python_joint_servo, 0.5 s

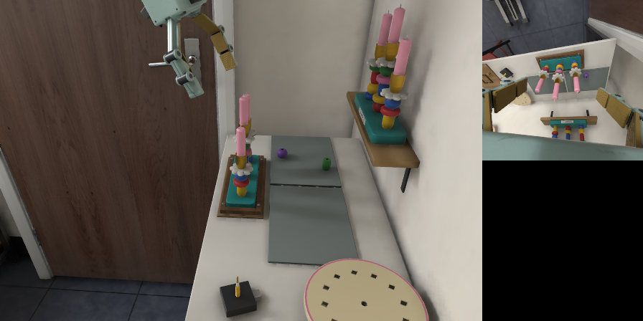R joints -58 36 104 -43 41 109, 582 591 271, 44 -14 -89, 31 95 0, 174. Torso joints 158. Base. Camera 711 -254 599, -7 84 -54, 100 8 -1
arm.servo_j([-1.007, 0.632, 1.816, -0.752, 0.712, 1.905])
arm.gripper.move(0.174)
torso.move(0.158)
base.move(0.000, 0.000, 0.000)

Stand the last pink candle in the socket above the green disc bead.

arm.servo_j([-1.030, 0.650, 1.827, -0.822, 0.737, 2.023])
arm.gripper.move(0.176)
